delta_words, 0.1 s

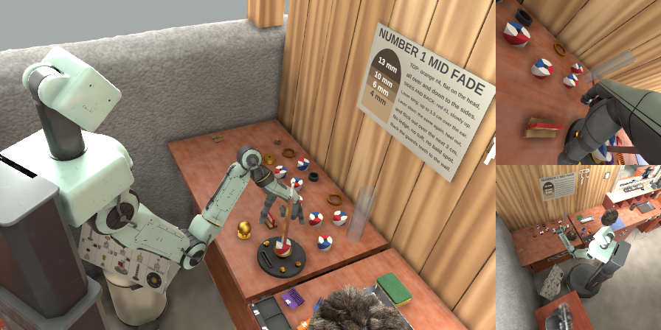R 165 1016 934, 0 95 -31, 100 0 1, 81, tips 20 -12 148, 20 125 148, 8 52 89, -14 48 80. Base. Camera 1836, 3 64 77, 100 -5 0

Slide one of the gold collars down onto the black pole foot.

R up 1 away 1 ccw 1 close 2t500504500i500495501m500500500r500500500 B500500500
